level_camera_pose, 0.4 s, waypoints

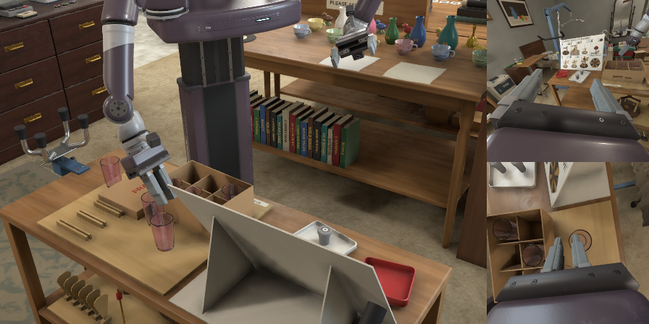R -210 664 1033, 40 86 -30, -61 1 -79, 20. L 277 492 1446, -21 7 -97, -90 37 22, 94. Base. Camera 796, -2 49 87, 100 5 0
R448666508540586470439501421020 L569623611479507403410537522094 B500500500

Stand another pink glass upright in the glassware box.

R448675507540586469439500421020
